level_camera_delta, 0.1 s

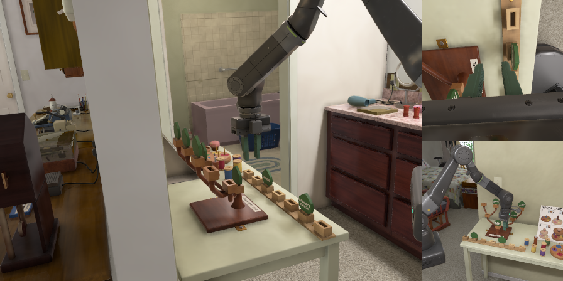R 103 317 991, 0 100 0, 95 0 33, 27. Base. Camera 448, -2 26 97, 100 7 0

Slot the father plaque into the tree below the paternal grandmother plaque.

R530522500500500500500 B500500500
